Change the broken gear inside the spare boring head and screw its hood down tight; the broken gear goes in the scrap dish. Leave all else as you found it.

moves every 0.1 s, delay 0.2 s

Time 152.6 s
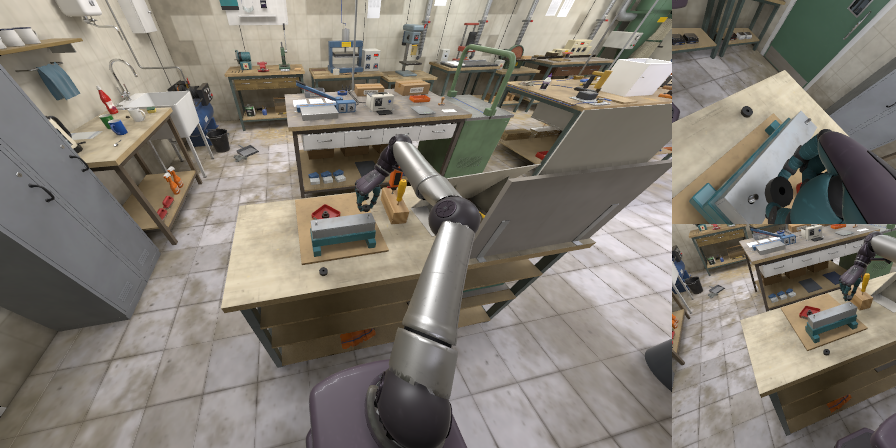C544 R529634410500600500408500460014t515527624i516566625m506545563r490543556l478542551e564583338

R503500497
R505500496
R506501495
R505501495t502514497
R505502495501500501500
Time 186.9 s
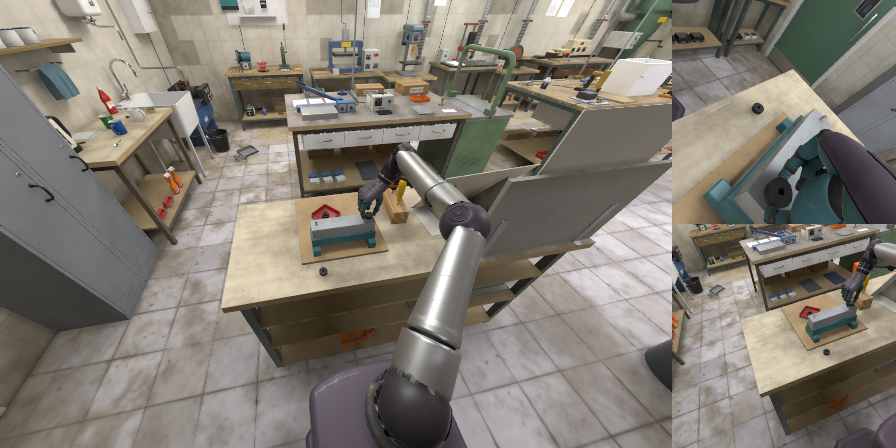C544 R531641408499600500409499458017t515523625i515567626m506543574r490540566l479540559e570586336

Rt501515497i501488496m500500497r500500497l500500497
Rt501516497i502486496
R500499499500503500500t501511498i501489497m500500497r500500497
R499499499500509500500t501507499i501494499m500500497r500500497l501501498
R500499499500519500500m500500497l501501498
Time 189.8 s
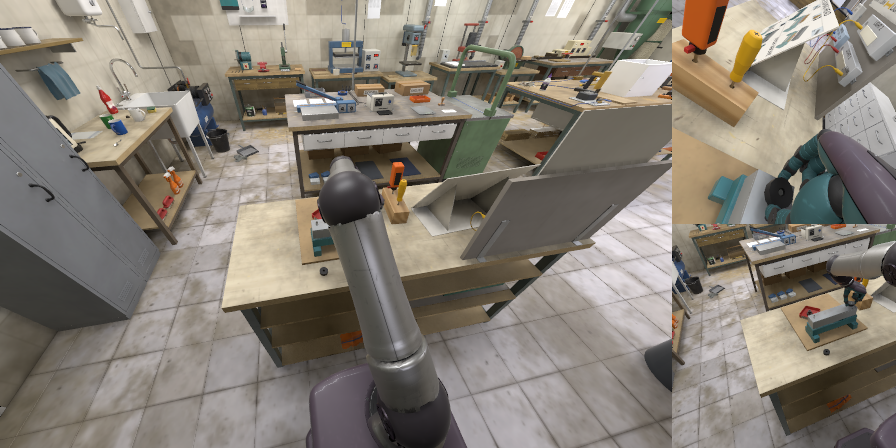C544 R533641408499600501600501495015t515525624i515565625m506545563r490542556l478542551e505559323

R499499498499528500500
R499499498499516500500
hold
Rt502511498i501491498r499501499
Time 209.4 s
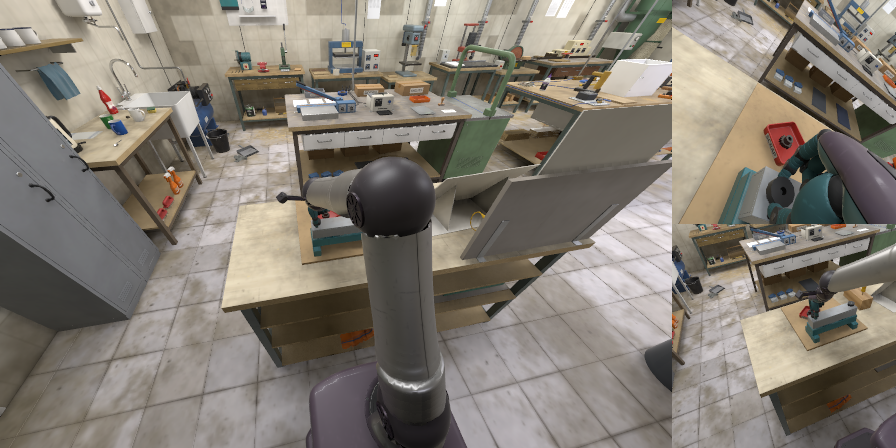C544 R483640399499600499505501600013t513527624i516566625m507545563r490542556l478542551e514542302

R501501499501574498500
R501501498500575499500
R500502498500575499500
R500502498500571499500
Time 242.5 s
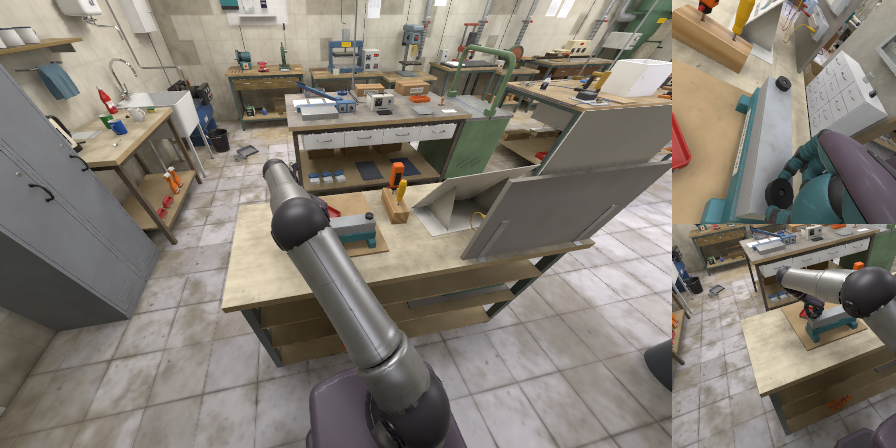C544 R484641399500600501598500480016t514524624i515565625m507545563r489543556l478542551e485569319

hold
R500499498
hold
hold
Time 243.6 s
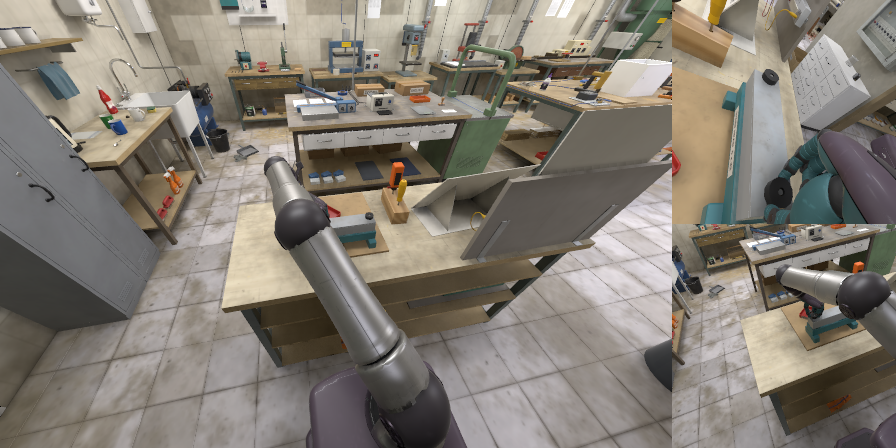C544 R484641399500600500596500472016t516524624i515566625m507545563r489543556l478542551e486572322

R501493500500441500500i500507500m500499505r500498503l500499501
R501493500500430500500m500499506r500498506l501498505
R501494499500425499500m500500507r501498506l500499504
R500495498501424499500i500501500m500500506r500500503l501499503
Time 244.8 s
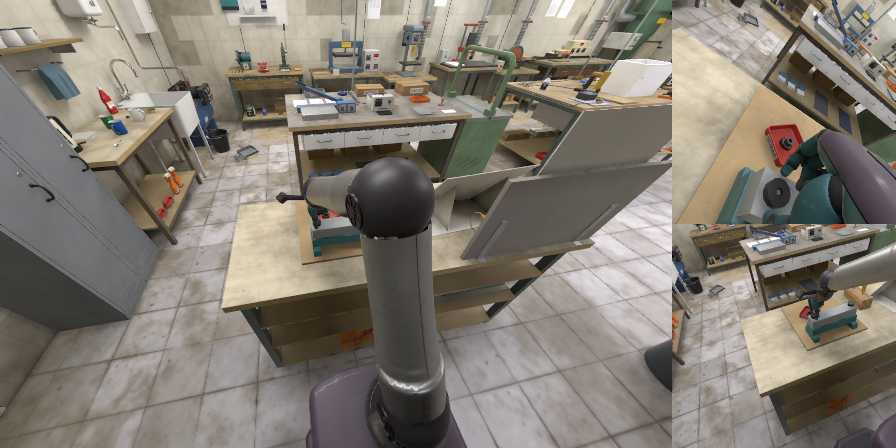C544 R483639399500600499487501599025t515519624i515575625m506544574r490540565l479538558e516542302

R501498500501450501500l500500501
R501498500501446502500
R501498500500439502500
R502499500500432502500
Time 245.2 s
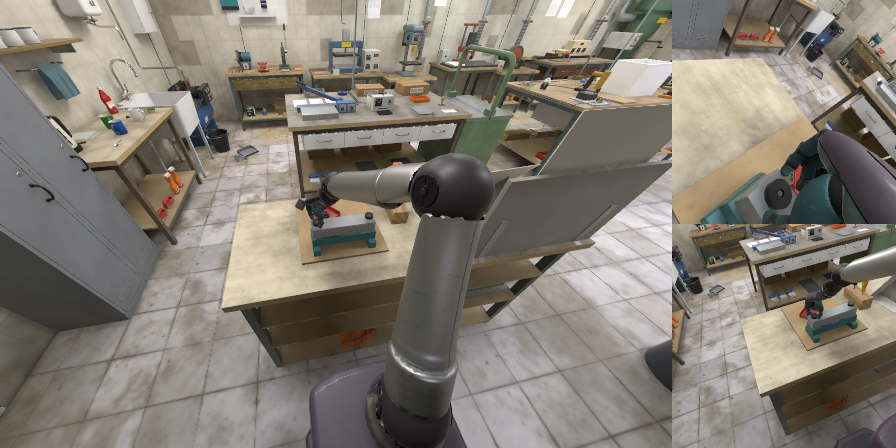C544 R482640399502600499437502578025t515519624i515575625m506544574r490540566l478539559e538545310

R503500500500427502500
R503502500500428502500
R503504500499439502500
R502505499499453501500t500508500i500492500
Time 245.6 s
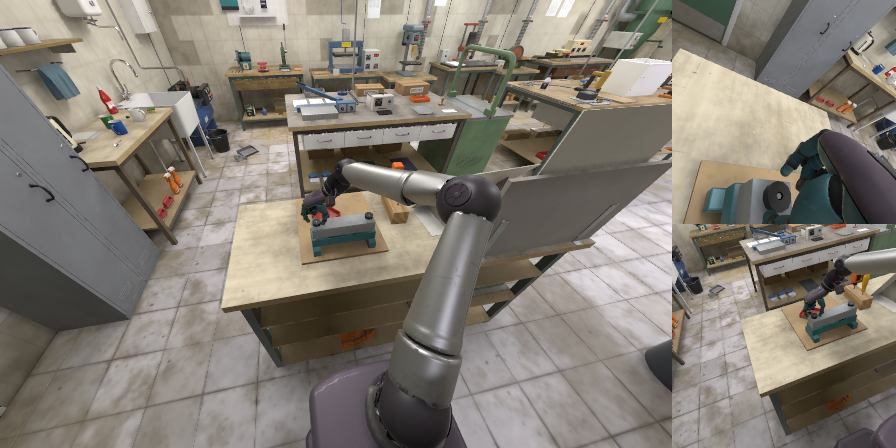C544 R482640398502600501401502515025t515519624i515575625m506544574r490540566l478539560e557562326

R502503498499469501500t500511500i500488500
R502501498499481500500t500511500i501488500
R501500498499490500500t500504499i501495499
Rt501520494i503481493m500500498r500500498l501501498
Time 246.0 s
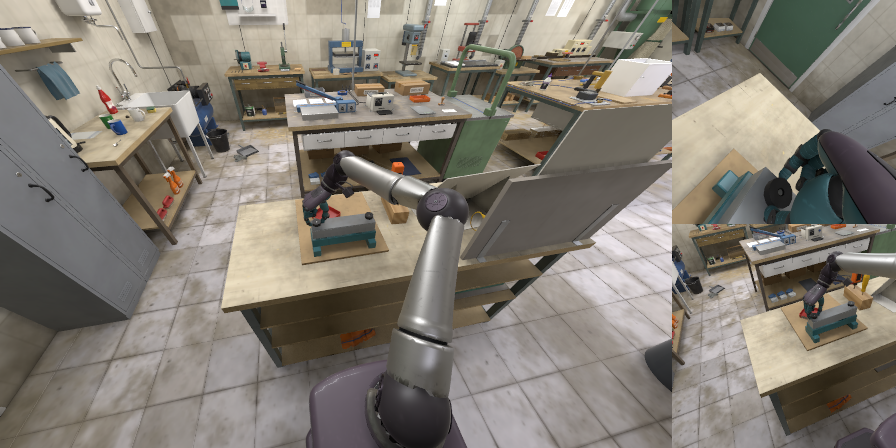C544 R483641398500600501407500465017t515524624i515568626m506543574r490540566l478539560e556578338

Rt504536485i506466483m501500497r500500497
Rt505542480i507461479l501500497
Rt503535486i505469485m500500497r500500497l501500497
Rt503535485i506468484m500500497r500500497
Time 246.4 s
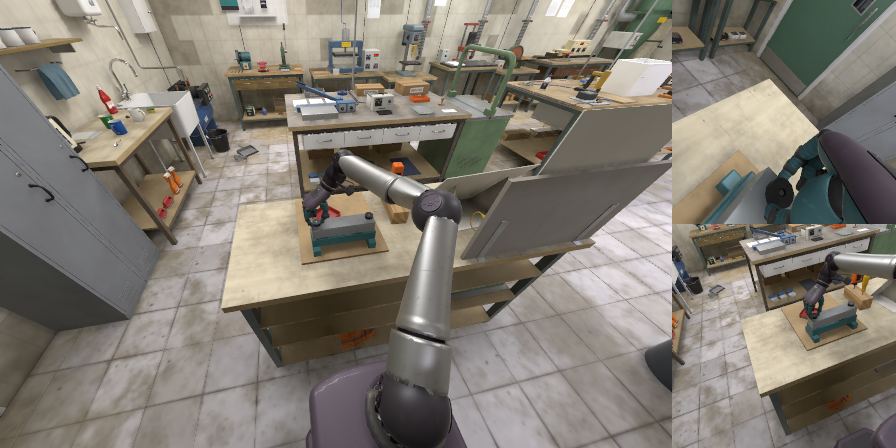C544 R483641398500600500409500459013t516526624i516565625m506544572r490540564l479540558e554580340

Rt503537483i506466482m500500497r500500497l500500498
Rt503541480i506462479m500500497r500500497l500500498
R499499500501503501500m500500497l500500498
R499499500501506501500m500500497r500501497l500501498
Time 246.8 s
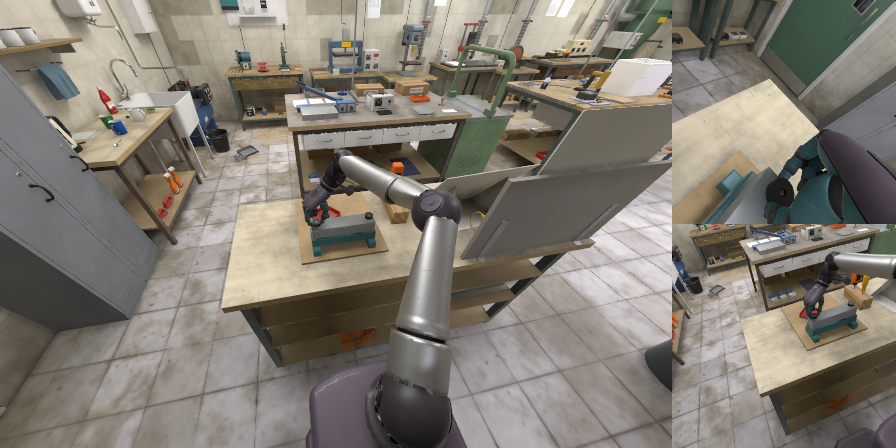C544 R483641398500600500409500459013t517526624i515565625m507544568r490540561l479539555e554580340

R499499500500511500500m500500497l500501498
R499499500500515500500e511494493
R499499500500520500500m500501498r500501499l500501499
R499499500501523501500
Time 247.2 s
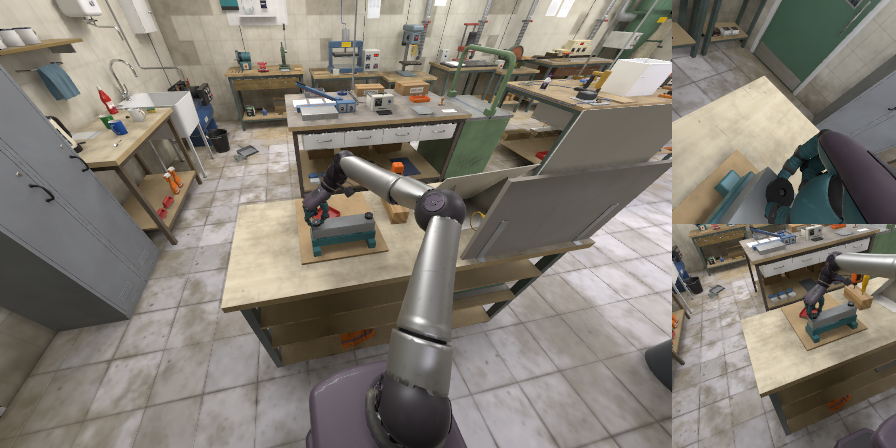C544 R483641398500600500406500466013t516527624i516565625m507544564r490541558l479540552e555579339

R500499500501524501500
R500499500500525501500t505541480r499501499l500501499
R500499501500525501500
R500499501500525500500
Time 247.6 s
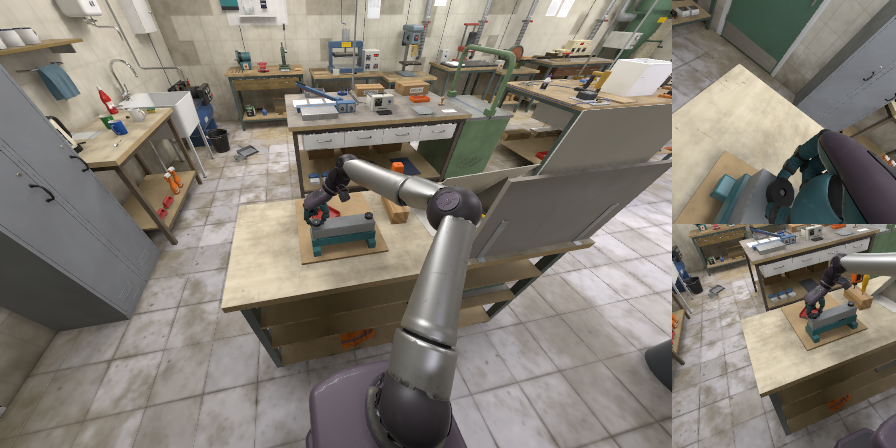C544 R483641398500600500401500489013t515527624i517565625m507545563r490541557l478541551e559574335

R500499501501525500500
R500499501501526500500
R500499501501526501500
R500499501501526501500
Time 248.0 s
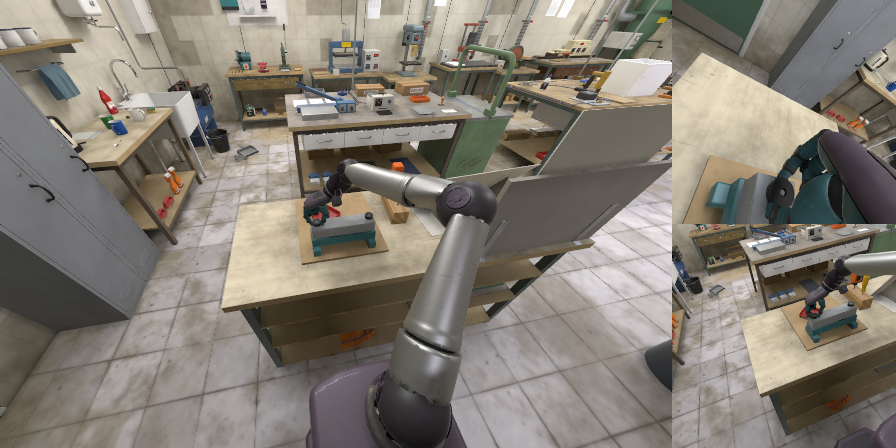C544 R482641399500600500401500516013t515527624i517565625m507545563r490542556l478542551e560568330

R501499501500525501500
R500499501500525500500
R501499501500526500500
R501499501501526500500
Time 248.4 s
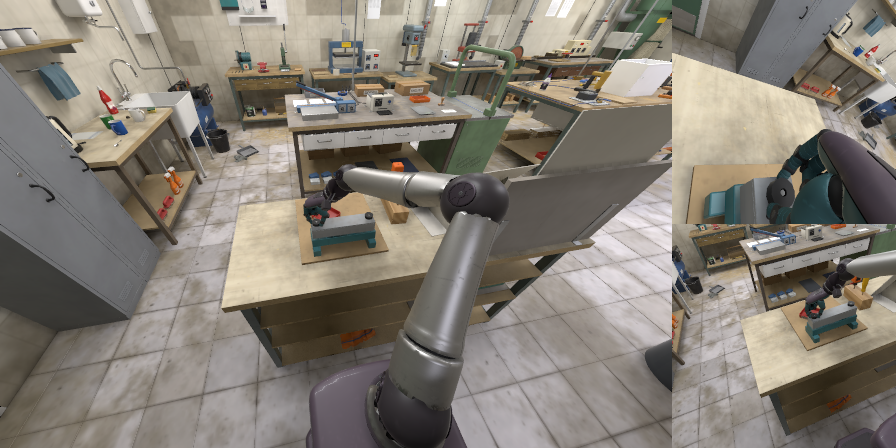C544 R482641399500600500410500543013t514527624i517565625m507545563r490542556l478542551e558560324

R501499501501526500500t510541480i506463480r500501499
R502499502501526500500
R502499502501526500500
R503499502501526500500
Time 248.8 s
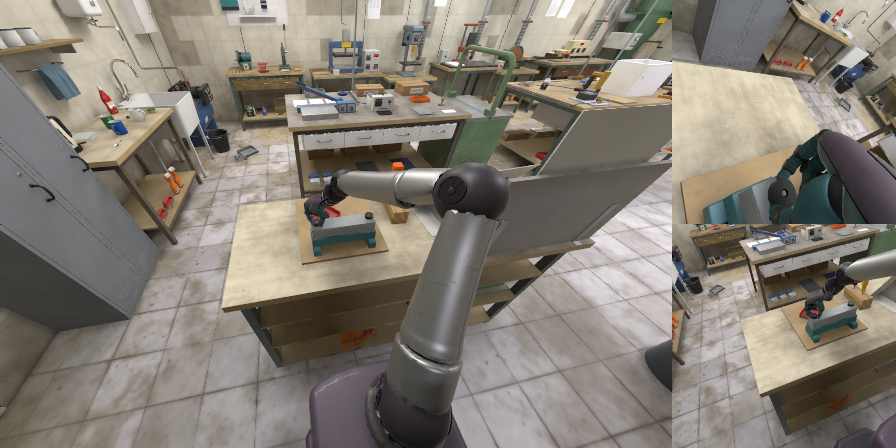C544 R482641399500600499425500566012t512527623i517564624m507545563r490543556l478542551e551552318

R503499502501526500500
R504499502501525500500t512541479i506464480
R504499502501521500500
R505499502501516500500
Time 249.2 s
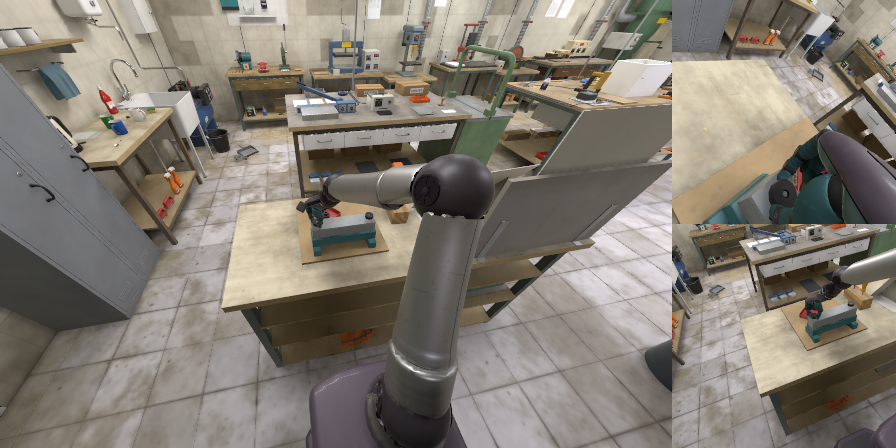C544 R482642399500600499445500584012t511527623i517564624m507545563r490543556l478542551e539546312

R505498502501513500500
R505498501500511500500t515541479i505465481
R505498501500510500500
R505498501500510500500
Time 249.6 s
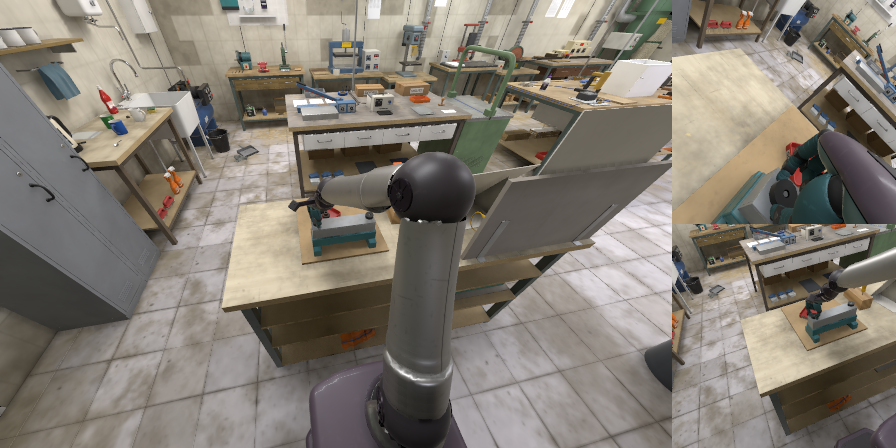C544 R482642399500600500460500592012t510527623i518563624m507545563r490543556l478542551e530543308

R505499501501510500500
R505499501501510499500t516541479
R506498501500510500500
R506498501500510500500
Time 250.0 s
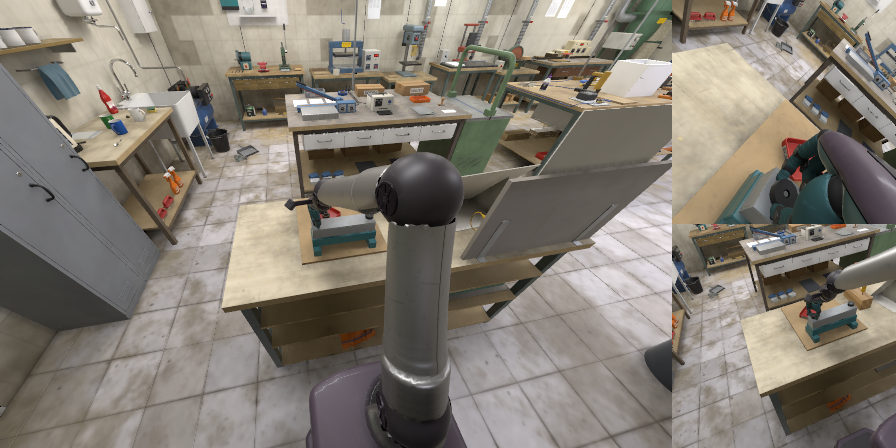C544 R482642399499600500468500595011t511528623i518563624m507545563r490543556l478542551e526542306

R506498502500510500500
R506498501500510499500t516541478
R506499501500511499500
R501499499500500500500
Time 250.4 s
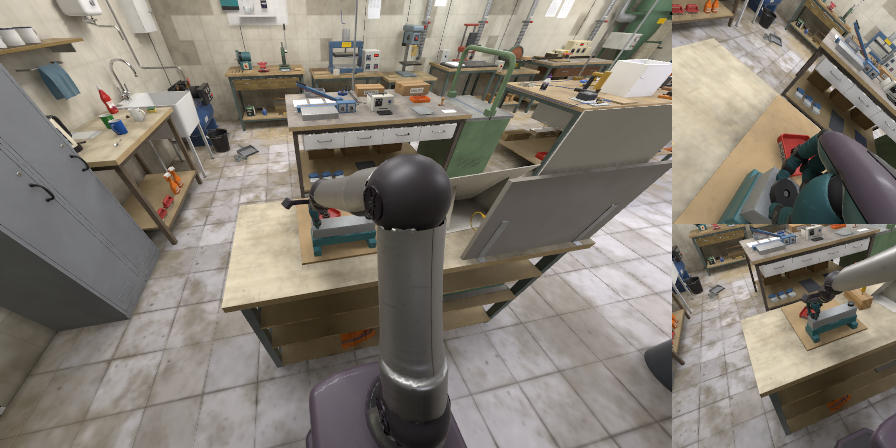C544 R482641399499600500477500597011t512528623i518563624m507545563r490543556l478542551e522542304

hold
hold
hold
Rt514540479
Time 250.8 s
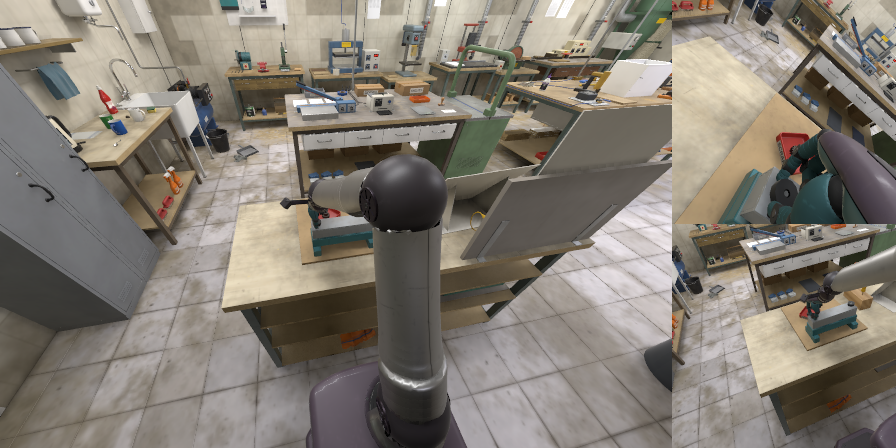C544 R481642399500600500477500597011t514528623i518563624m507545563r490543556l478542551e520542304

Rt515540480i505466482
Rt508520494i501483494
R502498500t500499500i501500500
Rt500498500i500502500
Rt500497499i500504500
Rt501491500i499509501m500499503r500498502l500499502
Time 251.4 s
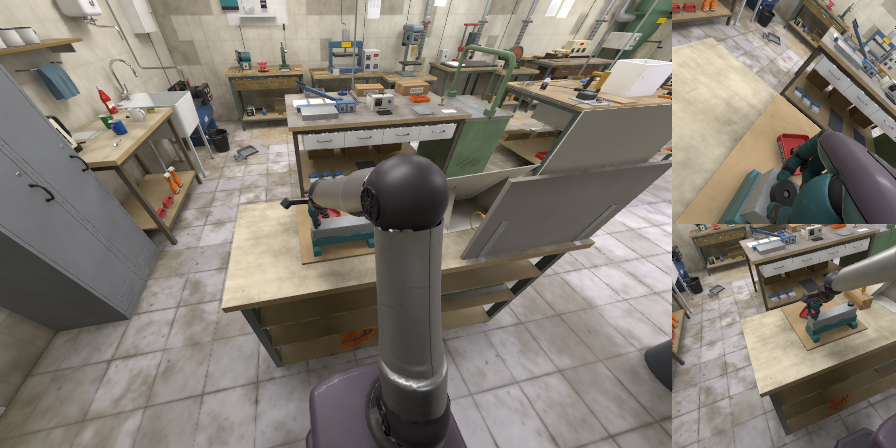C544 R481641399500600500477500597013t514527624i517564624m507545563r490543556l478542551e521542304

Rt501491501i498512501m500499507r500499503l500499503
Rt501494501i498508500m500498507r500498507l501498506
Rt500499501i498502500m500500506l501499503
Rt500501500m500500505l501497504
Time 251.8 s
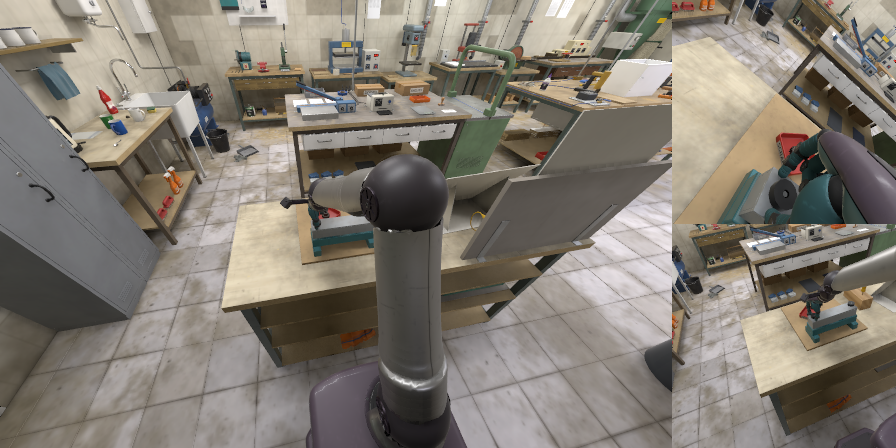C544 R482641399500600500478500598025t514519624i517573625m507544566r490541557l478541552e520542304

Rr500500502l501498503
R501497499t500493500i500507500r500500502
R502491499t500486500i500514500r500500502
R503482497500502500500r500500502l500501501
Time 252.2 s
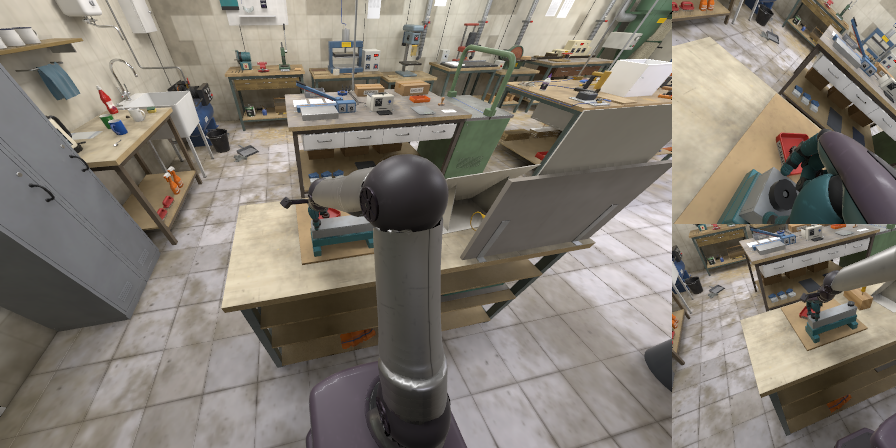C544 R482641399500600500478500598027t515518624i515576625m507543573r490540563l479538557e520542304

R506472491500507500500i500507500
R510465482500514500500l500501501
R516461470500523500500
R522460459500531500500
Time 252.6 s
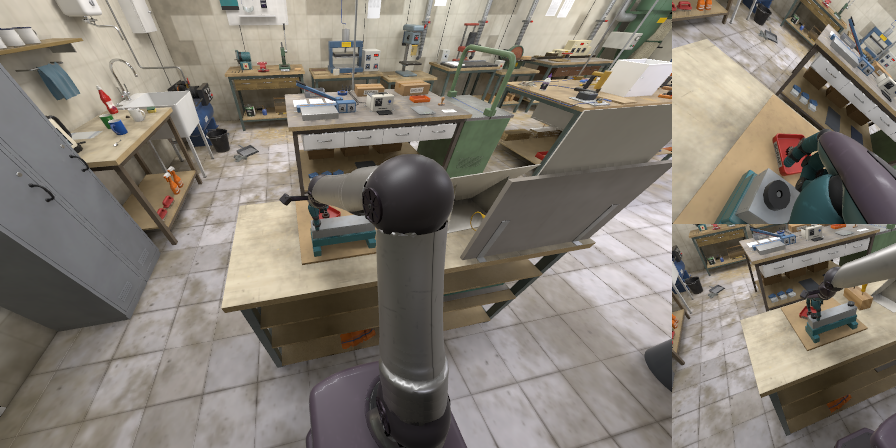C544 R482637398500600500480500598046t515505624i515589625m507543574r490540565l479539559e521541301

R526460452500537500500
R529463449500539500500
R529468452500536499500
R527474456500530499500
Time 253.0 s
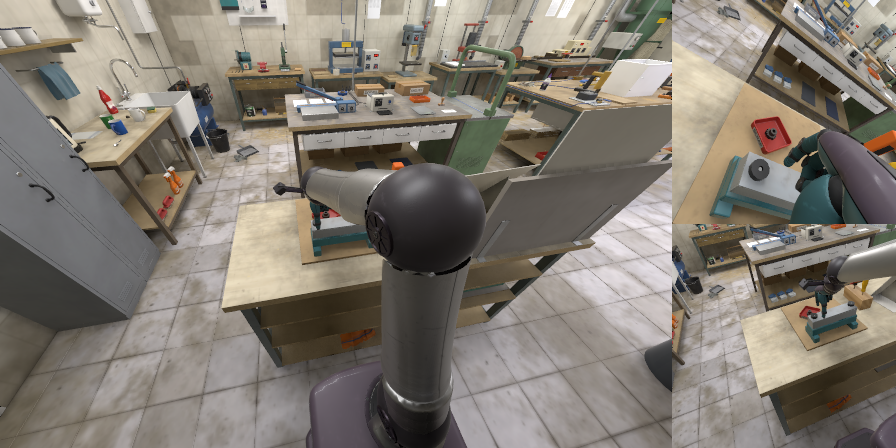C544 R488625387499600500510500600048t515504624i515589625m507543574r490540566l479539560e520535285

R521480465500521499500
R516486474500513499500
R510492484499507499500
R505496492
